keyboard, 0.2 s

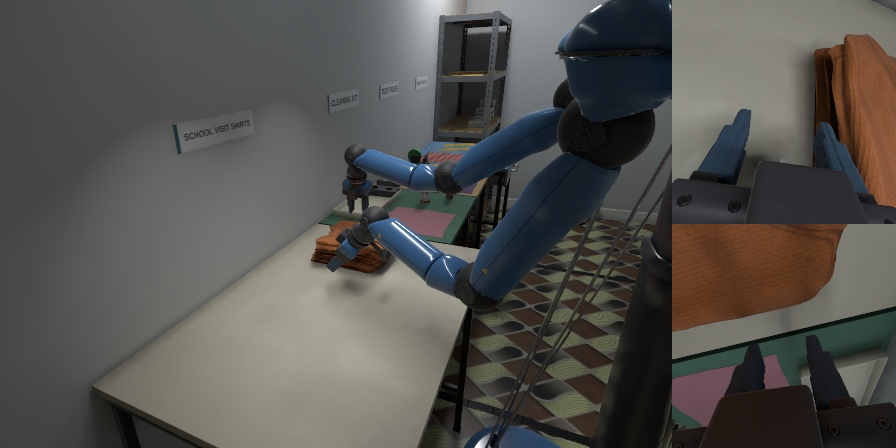R 63 505 1376, 4 95 31, -89 -10 44, 42. L -12 548 1075, -44 74 51, 52 -26 82, 61. Base. Camera 619, -1 37 93, 100 3 0

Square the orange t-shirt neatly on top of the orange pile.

R> f17 w1 i1 l2 x1 L> d12 r1
